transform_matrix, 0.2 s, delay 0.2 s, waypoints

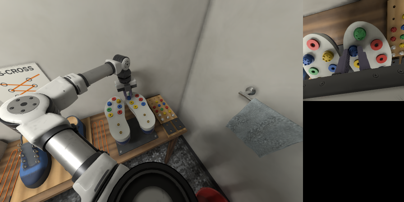R 742 156 173, 0 0 -100, 44 -90 0, 20. Base. Camera 250 2 641, 70 1 -72, 2 -100 0
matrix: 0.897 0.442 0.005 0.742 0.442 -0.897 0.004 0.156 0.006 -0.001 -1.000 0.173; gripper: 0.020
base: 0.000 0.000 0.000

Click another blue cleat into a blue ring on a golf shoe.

matrix: 0.893 0.450 0.003 0.742 0.450 -0.893 0.004 0.156 0.004 -0.002 -1.000 0.159; gripper: 0.000
base: 0.001 0.000 0.000
